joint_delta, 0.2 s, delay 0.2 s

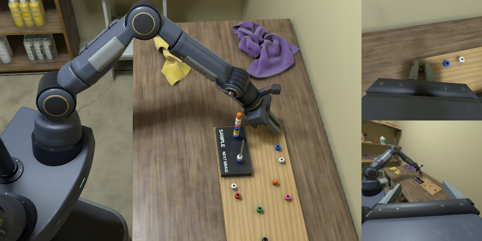R joints -75 -47 -60 88 11 78 100, 359 -314 394, 34 93 -14, 92 -29 27, 110. L joints 29 44 14 75 138 -20 12, 678 421 29, 64 8 -76, 12 -99 0, 15. Torso joints 468. Base. Camera 691 -465 1176, -21 56 -80, 94 35 0

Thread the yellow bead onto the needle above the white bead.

L506453547481520422476494 B500500500
